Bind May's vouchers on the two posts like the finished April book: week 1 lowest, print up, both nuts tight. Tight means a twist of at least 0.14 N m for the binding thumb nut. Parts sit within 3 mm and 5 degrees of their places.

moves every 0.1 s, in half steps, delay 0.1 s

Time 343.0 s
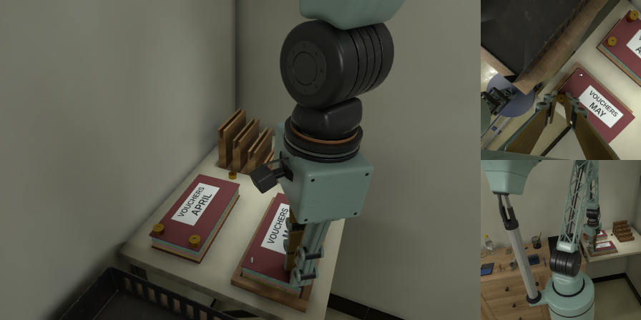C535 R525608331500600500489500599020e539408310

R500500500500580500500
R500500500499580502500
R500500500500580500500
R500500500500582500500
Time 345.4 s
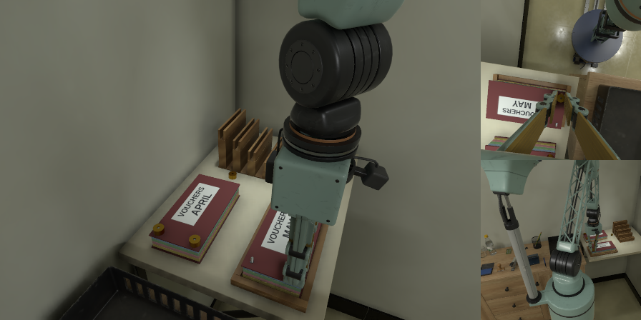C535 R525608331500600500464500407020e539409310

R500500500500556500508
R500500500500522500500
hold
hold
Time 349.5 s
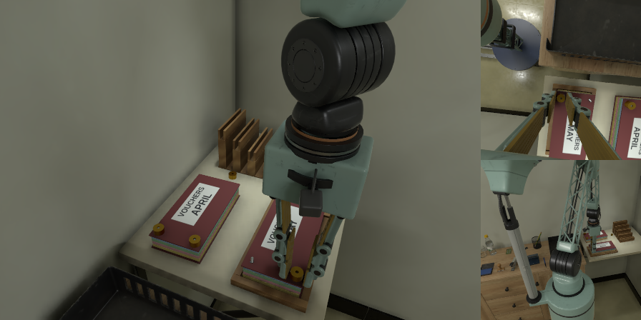C535 R525608331500600500407500536026e539408310

R500500500
hold
hold
R500500500500536500500
R500500500500568500500
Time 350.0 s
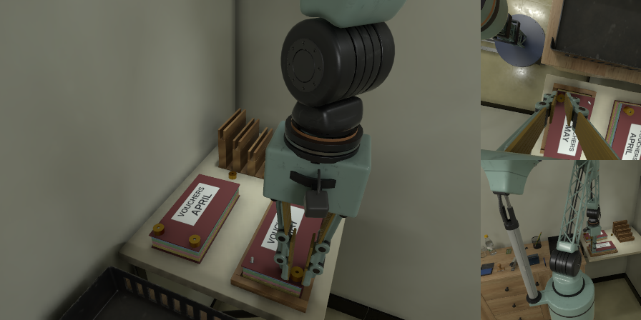C535 R525608331500600500405500532021e539408310

R500500500500582500500
R500500500500582500500
R500500500500582500500
R500500500500582500500
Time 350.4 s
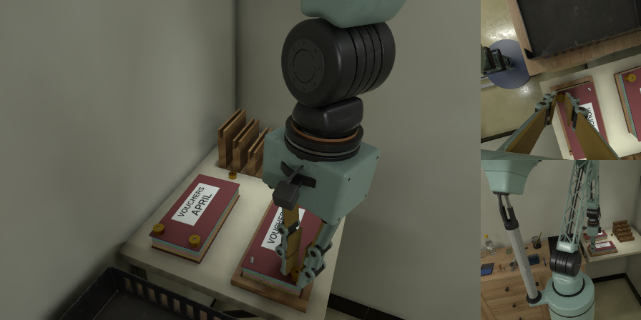C535 R525608331500600500437500577021e539408310

R500500500500582500500
R501500498500582500500
R501500498500580500500
R500500500500582500500
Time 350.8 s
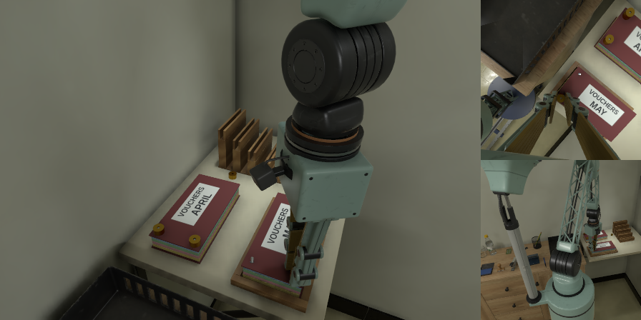C535 R525608331500600500493500600021e539408310

R500500500500582500500
R500500500500582500500
R498500499500582500500
R498500499500582500500
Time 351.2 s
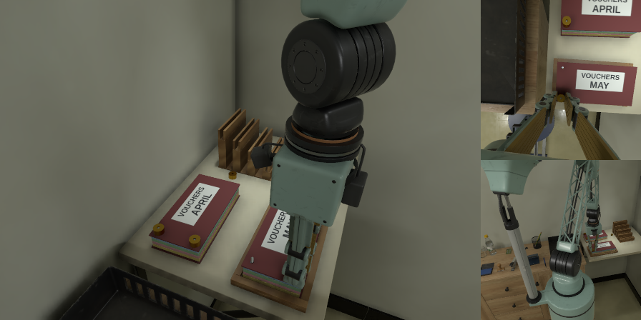C535 R525608331500600500552500586021e539408310

R498500499500582500500
R500500500500582500500
R500500500500582500500
R500500500500582500500
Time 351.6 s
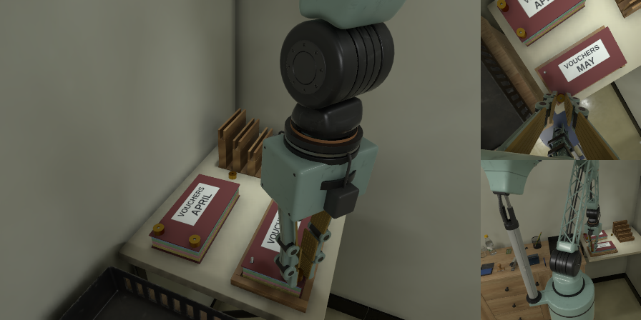C535 R525608331500600500592500540021e539408310

R498500499500580500500
R498500499500582500500
R498500499500582500500
R500500500500582500500
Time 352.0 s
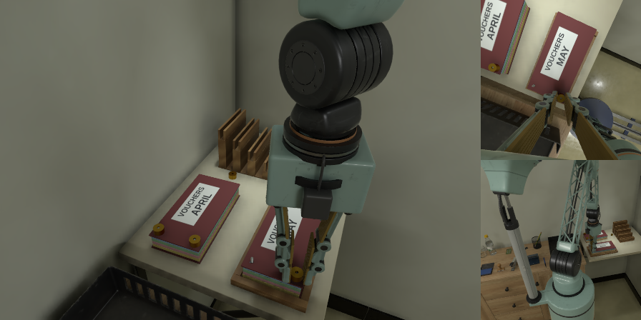C535 R525608331500600500598500480021e539408310

R500500500500582500500
R500500500500582500500
R500500500500582500500
R500500500500582500500
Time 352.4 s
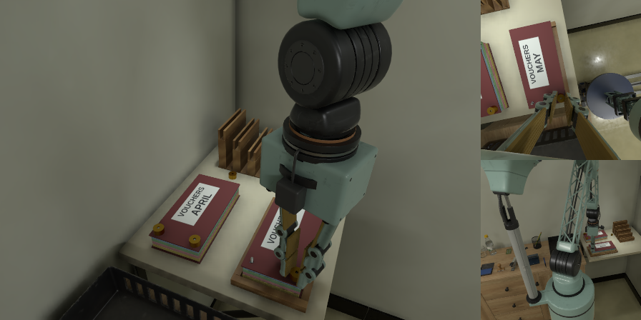C535 R525608331500600500568500427021e539408310

R500500500500580500500
R500500500500582500500
R500500500500582500500
R500500500500582500500
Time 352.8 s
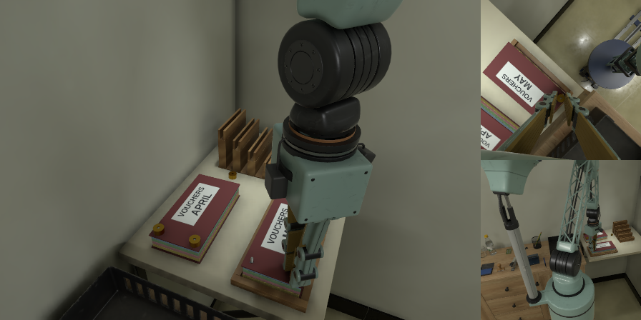C535 R525608331500600500514500401021e539408310

R500500500500580500500
R500500500500582500500
R500500500500582500500
R500500500500566500510
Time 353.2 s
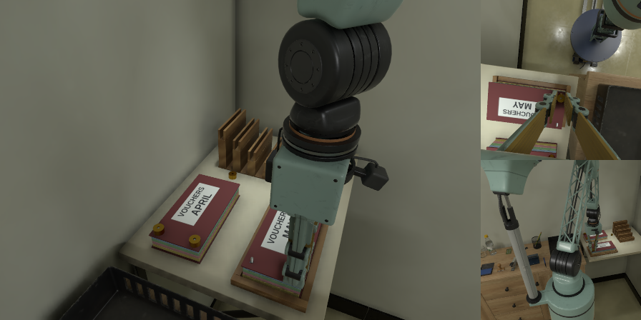C535 R525608331500600500454500411021e539408310

R500500500500534500507
hold
hold
hold
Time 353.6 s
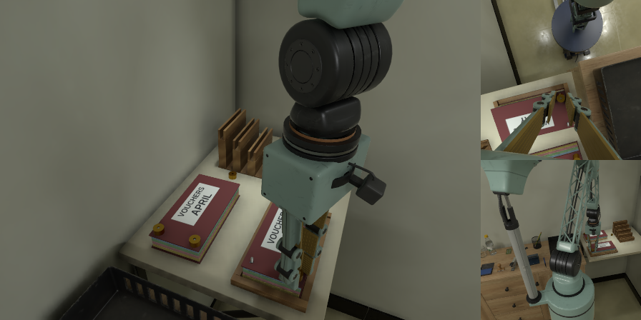C535 R525608331500600500429500429028e539408310

hold
R500500500500466500500
R500500500500432500500
R500500500500418500500
R500500500500418500500
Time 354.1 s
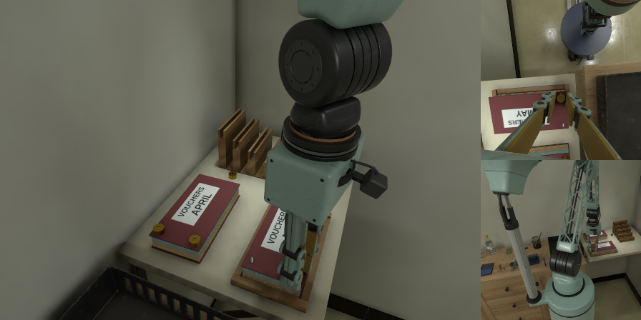C535 R525608331500600500449500414028e539408310

R500500500500418500500
R500500500500418500500
R500500500500418500500
R501500498500418500500
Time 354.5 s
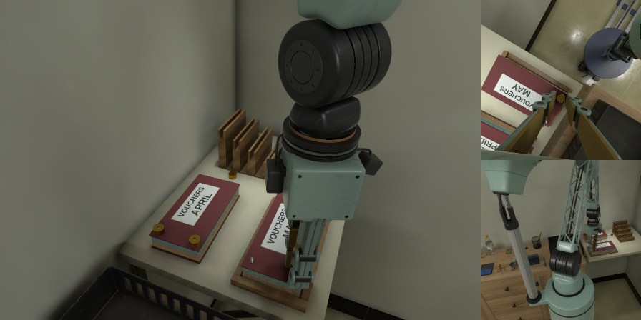C535 R525608331500600500508500400028e539408310

R501500498500418500500
R500500500500418500500
R500500500500418500500
R500500500500418500500
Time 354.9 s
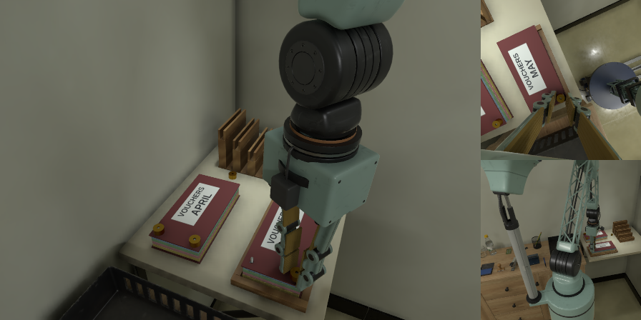C535 R525608331500600500564500423028e539408310

R500500500500420500500
R500500500500418500500
R500500500500418500500
R500500500500418500500
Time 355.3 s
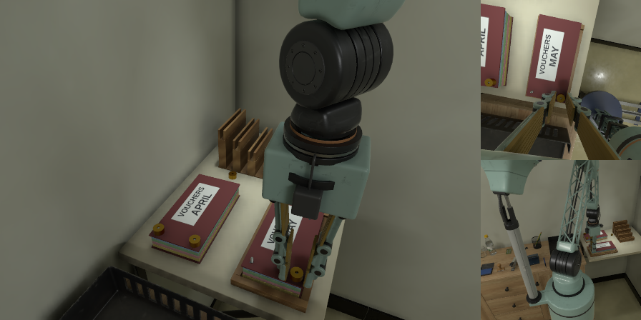C535 R525608331500600500597500475028e539408310

R500500500500418500500
R500500500500418500500
R502500501500420500500
R502500501500420500500
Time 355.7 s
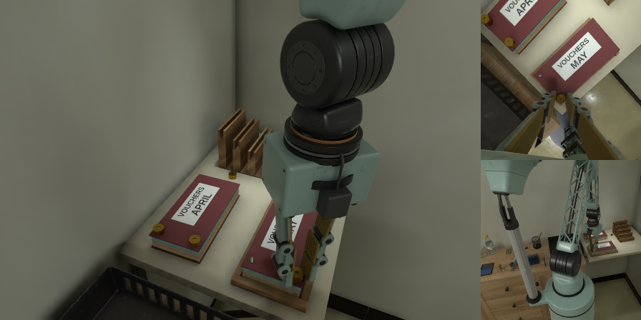C535 R525608331500600500594500535028e539408310

R500500500500418500500
R500500500500418500500
R500500500500418500500
R502500501500418500500
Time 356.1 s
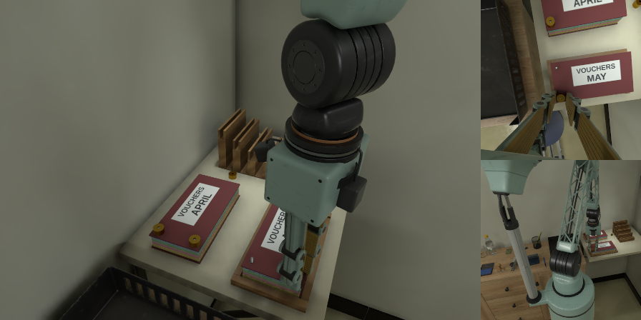C535 R525608331500600500557500582028e539408310

R500500500500418500500
R500500500500418500500
R500500500501420498500
R500500500501420498500
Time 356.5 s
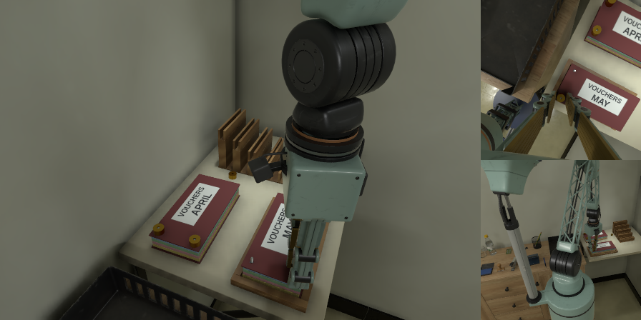C535 R525608331500600500498500600028e539408310

R500500500500418500500
R499500502500418500500
R499500502500418500500
R500500500500418500500
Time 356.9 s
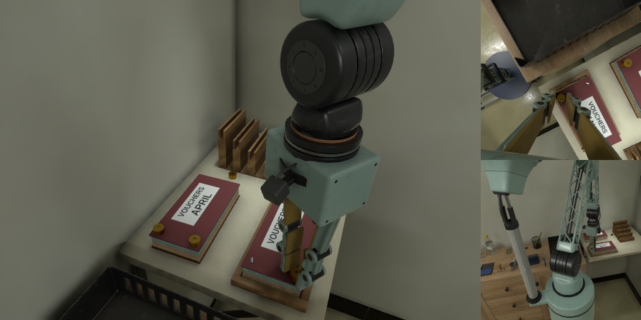C535 R525608331500600500441500581028e539408310

R502500501500418500500
R500500500500434500484
R498500499500466500500
R500500500
